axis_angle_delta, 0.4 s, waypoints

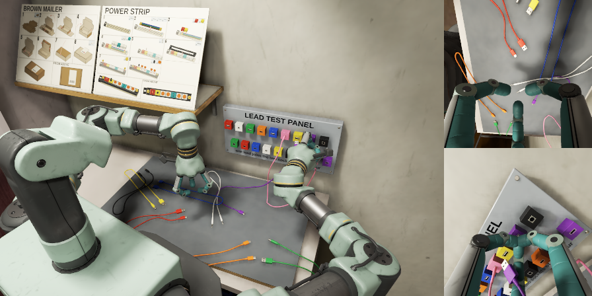R 751 -97 250, 99 14 -2, -1 -7 -100, 0, tips 0 -5 134, 5 3 134, -5 4 134. L 455 164 141, 0 -1 -100, 69 72 -1, 27, tips 0 21 132, 19 -11 132, -19 -11 133. Base. Camera -73 -357 799, 66 50 -56, 57 -82 -6

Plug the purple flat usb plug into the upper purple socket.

right position: -4.2 -0.9 -0.3; gripper: 2.6; thumb: 0.0 2.1 -1.9; index: -2.6 -1.5 -2.9; middle: 2.5 -1.6 -2.9
left position: 0.0 0.0 0.0; gripper: 2.6; thumb: 0.0 0.0 0.0; index: 0.0 0.0 0.0; middle: 0.0 0.0 0.0
base: 0.0 0.0 0.0
